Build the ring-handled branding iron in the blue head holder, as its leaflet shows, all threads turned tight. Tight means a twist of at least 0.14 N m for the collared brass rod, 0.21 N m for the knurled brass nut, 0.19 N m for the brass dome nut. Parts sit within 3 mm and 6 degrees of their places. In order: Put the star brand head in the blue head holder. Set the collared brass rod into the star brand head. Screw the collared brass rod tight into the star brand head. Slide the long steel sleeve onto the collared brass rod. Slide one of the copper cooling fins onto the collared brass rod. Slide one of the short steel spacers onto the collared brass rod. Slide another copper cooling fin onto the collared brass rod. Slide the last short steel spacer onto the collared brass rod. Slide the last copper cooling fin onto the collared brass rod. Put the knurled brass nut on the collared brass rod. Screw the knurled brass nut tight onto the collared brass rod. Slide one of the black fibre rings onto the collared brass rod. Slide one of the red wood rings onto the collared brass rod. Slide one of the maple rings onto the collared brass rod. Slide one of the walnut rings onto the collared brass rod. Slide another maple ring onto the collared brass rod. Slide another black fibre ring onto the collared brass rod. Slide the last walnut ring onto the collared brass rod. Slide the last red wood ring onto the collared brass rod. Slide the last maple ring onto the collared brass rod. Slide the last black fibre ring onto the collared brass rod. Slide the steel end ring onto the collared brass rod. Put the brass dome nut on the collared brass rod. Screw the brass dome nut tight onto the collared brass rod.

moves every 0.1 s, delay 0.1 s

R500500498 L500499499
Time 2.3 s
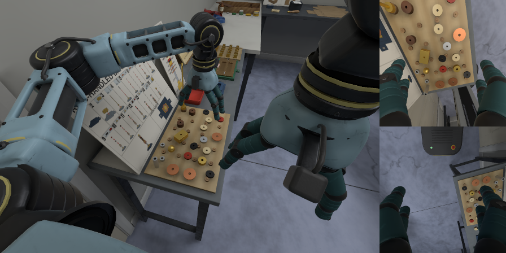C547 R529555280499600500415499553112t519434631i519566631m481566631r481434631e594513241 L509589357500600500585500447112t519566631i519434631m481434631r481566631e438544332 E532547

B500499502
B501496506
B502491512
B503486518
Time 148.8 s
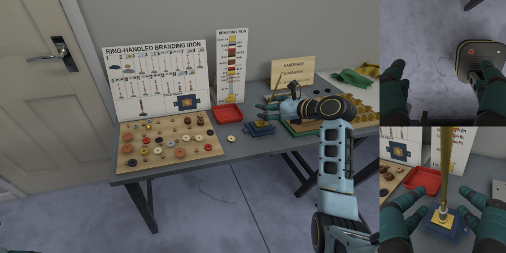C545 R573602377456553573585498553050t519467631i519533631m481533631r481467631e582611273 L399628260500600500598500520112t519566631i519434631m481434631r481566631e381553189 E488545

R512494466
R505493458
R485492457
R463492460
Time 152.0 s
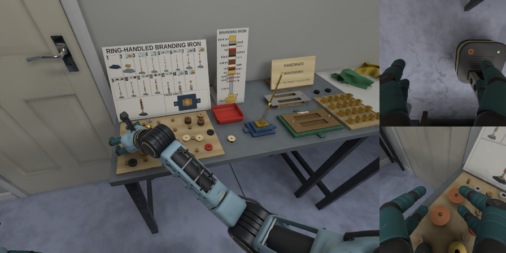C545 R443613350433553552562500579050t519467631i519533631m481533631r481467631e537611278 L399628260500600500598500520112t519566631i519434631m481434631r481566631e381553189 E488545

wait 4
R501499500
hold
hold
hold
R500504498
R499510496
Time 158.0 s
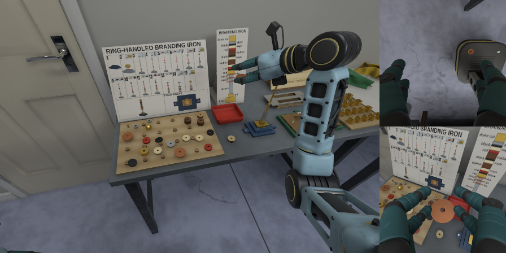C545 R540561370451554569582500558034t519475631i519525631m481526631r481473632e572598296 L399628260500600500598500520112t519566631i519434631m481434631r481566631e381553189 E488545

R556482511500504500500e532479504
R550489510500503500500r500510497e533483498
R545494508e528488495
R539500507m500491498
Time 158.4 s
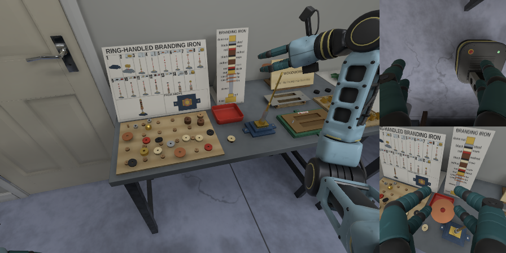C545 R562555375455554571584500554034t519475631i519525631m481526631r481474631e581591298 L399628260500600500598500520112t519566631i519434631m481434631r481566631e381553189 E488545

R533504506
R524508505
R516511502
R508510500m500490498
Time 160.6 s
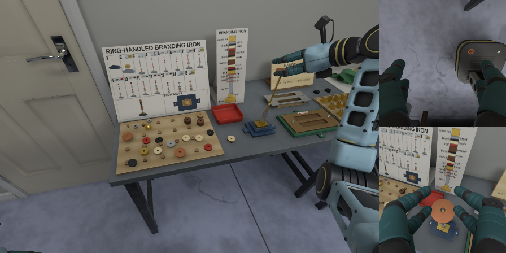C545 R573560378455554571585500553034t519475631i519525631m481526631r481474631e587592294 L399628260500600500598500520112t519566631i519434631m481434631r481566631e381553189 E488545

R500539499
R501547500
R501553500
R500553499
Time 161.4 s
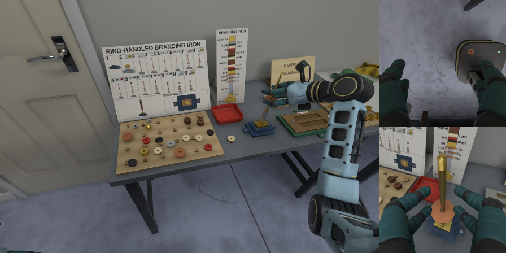C545 R573589378455554571585500553034t519475631i519525631m481526631r481474631e582606281 L399628260500600500598500520112t519566631i519434631m481434631r481566631e381553189 E488545

hold
Rm500487496
hold
hold
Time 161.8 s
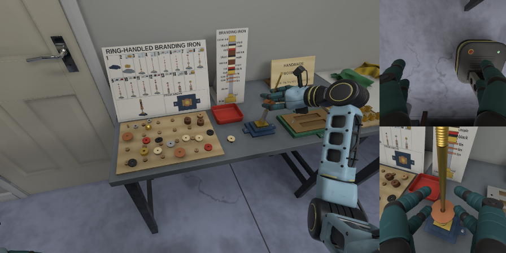C545 R573591378456554571585500553034t519475631i519525631m481526631r481474631e582607280 L399628260500600500598500520112t519566631i519434631m481434631r481566631e381553189 E488545

R501502499
R501505499
R501510499r500514497
R501515499m500487497
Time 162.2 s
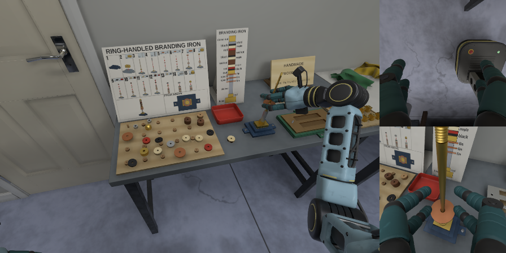C545 R573592378456554571585500553034t519475631i519525631m481526631r481474631e582608279 L399628260500600500598500520112t519566631i519434631m481434631r481566631e381553189 E488545

R500519499
R500520499r500514496
R500515499
hold
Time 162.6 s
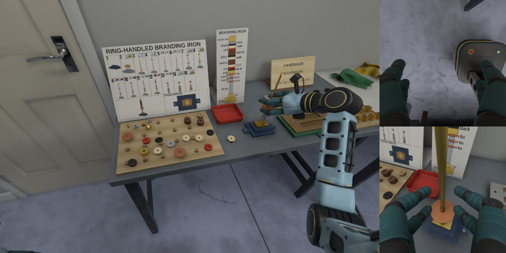C545 R573598378456554571585500553034t519475631i519525631m481526631r481474631e581610277 L399628260500600500598500520112t519566631i519434631m481434631r481566631e381553189 E488545

Rr500514496
hold
hold
Rt500491500i500509500m500496498r500504497
Rm500498498r500503498
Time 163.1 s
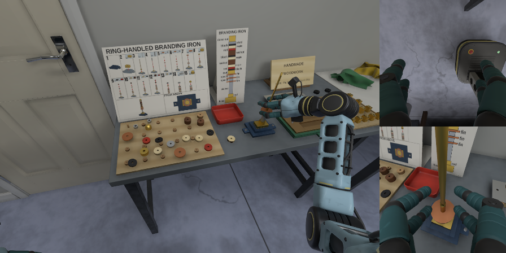C545 R573600378456554571585500553034t519475631i519525631m481526631r481474631e580610276 L399628260500600500598500520112t519566631i519434631m481434631r481566631e381553189 E488545

Rm500499498r500501498
Rt500497500m500500499r500500499
Rm500501500r500499500
Rm500502500r500498500
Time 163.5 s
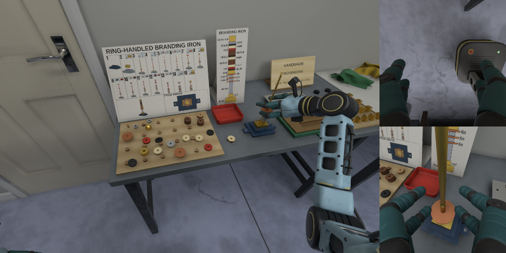C545 R573600378456554571585500553051t519466631i519533631m481528630r481473630e580610276 L399628260500600500598500520112t519566631i519434631m481434631r481566631e381553189 E488545

Rm500503500r500496500
Rm500505501r500495501
Rm500505501r500495501
Rr500496501
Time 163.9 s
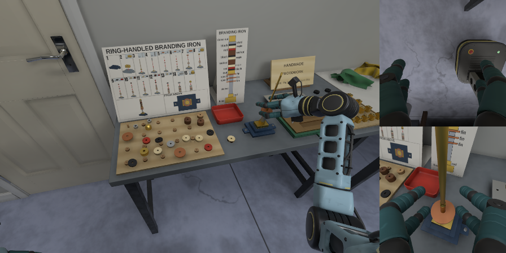C545 R573600378456554571585500553052t519466631i519534631m481530630r481470630e580610276 L399628260500600500598500520112t519566631i519434631m481434631r481566631e381553189 E488545

hold
hold
R505498493
R509498486
R513497478
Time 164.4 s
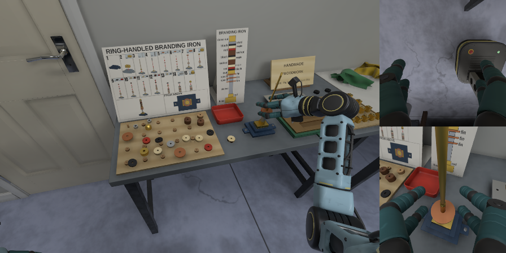C545 R573600377456554571585500553052t519466631i519534631m481534631r481466631e580610276 L399628260500600500598500520112t519566631i519434631m481434631r481566631e381553189 E488545

R515496475
R514496477
R512497481
hold
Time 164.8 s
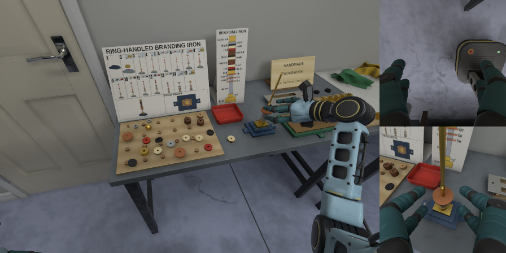C545 R578599370456554572585500553052t519466631i519534631m481534631r481466631e582612271 L399628261500600500598500520112t519566631i519434631m481434631r481566631e381553189 E488545

R504499494
hold
hold
hold
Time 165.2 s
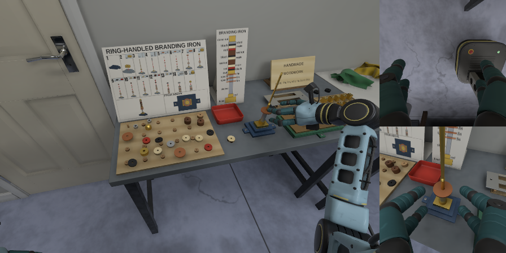C545 R580598367456554571585500553052t519466631i519534631m481534631r481466631e583612269 L399628261500600500598500520112t519566631i519434631m481434631r481566631e381553189 E488545

R491498491t500512500i500488500m500488500r500512500
R479496483
R463494477t500508500i500492500m500492500r500508500
R450494477500499501500t500506499i500490498m500489498r500511498
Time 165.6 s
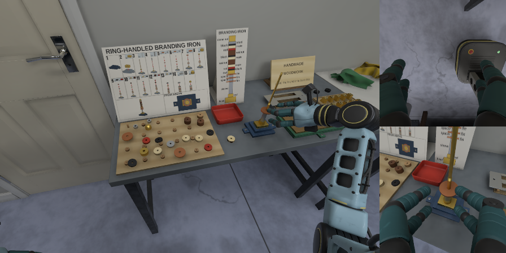C545 R576598364456554571585500553033t519476631i519525631m481525631r481475631e582613267 L399628260500600500598500520112t519566631i519434631m481434631r481566631e381553189 E488545

R441495484500494501500t500503500i500497500m500497500r500503500
R435497494500489501500t500508498i500489497m500489497r500511497
R433499502500486501500t500500501i500501500m500501500r500499500
R433500507500486501500t500499501i500502501m500502501r500498501
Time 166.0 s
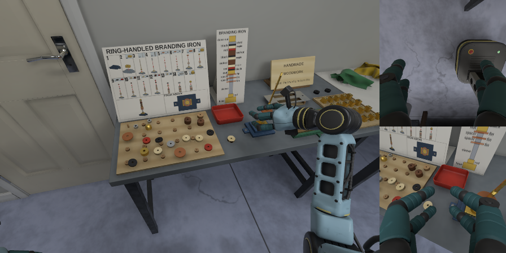C545 R558597360452554569582500557023t519480631i519519630m481519630r481481630e576616265 L399628261500600500598500520112t519566631i519434631m481434631r481566631e381553189 E488545

R433500509500486500500t500497501
R433500510501487500500e478497522
R432500510501487500500
R432500510501487501500
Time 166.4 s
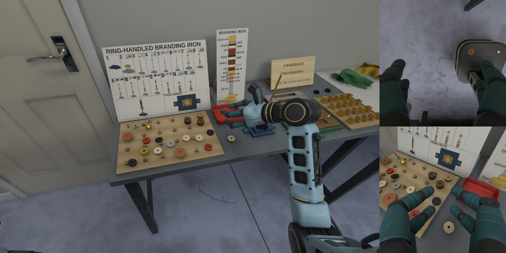C545 R532597363441554560571500570025t519479631i519521631m481520631r481479631e571616271 L399628261500600500598500520112t519566631i519434631m481434631r481566631e381553189 E488545

R432500510501487501500
R432500510501487501500
R433500510501488500500
R433500510500488500500
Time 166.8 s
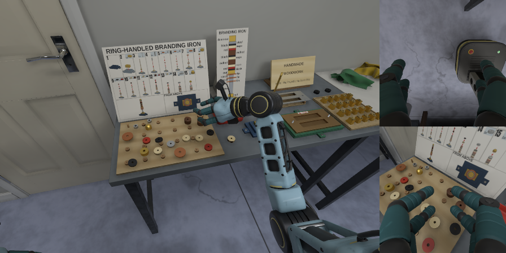C545 R512597366433554552561500579026t519479631i519521631m481521631r481479631e562613279 L399628260500600500598500520112t519566631i519434631m481434631r481566631e381553189 E488545

R433500510500487500500
R433500510501487501500
R433500510501487501500
R433500510501488501500
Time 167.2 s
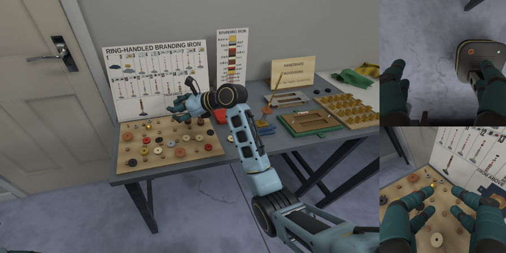C545 R486598371426554540547500588026t519479631i519521631m481521631r481479631e552608287 L399628260500600500598500520112t519566631i519434631m481434631r481566631e381553189 E488545

R433500510501488500500
R433501510501488500500
R435503510501486500500
R438508510501486501500
